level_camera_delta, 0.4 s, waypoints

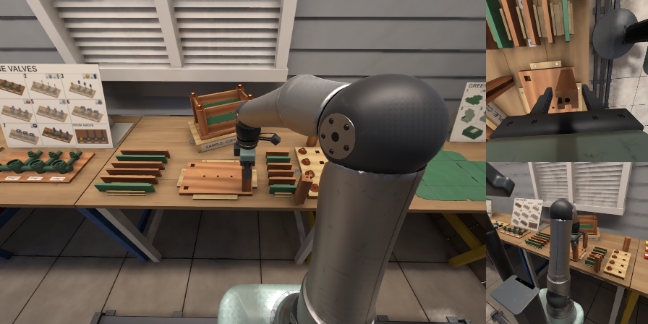R 15 489 452, 0 100 0, -2 0 -100, 58. Base. Camera 1446, 0 71 71, 100 0 0

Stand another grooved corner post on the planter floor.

R548437487 B500500500
